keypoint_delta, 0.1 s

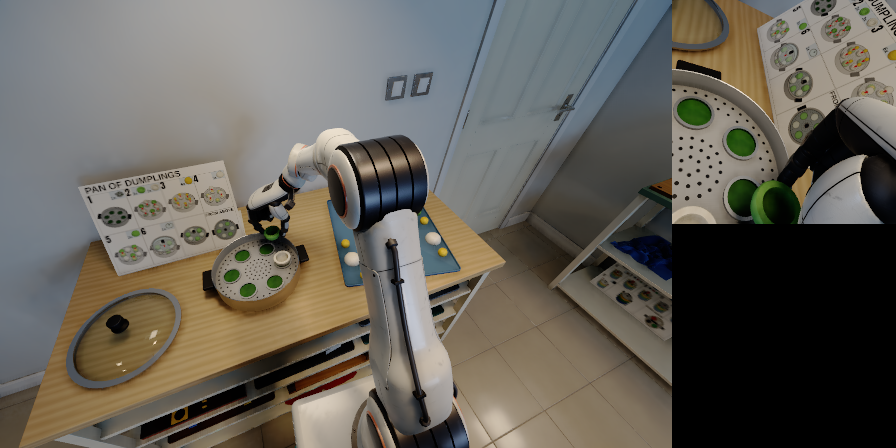R -212 630 615, 1 100 0, -98 1 19, 29, tips 21 30 176, 21 101 178, 9 62 97, -14 58 86, -31 57 78. Base. Camera 748, 0 70 72, 100 0 0

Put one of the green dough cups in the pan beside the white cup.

R474508489483501504511500495t500503500i500497499m500500501r500500500l500500500 B500500500
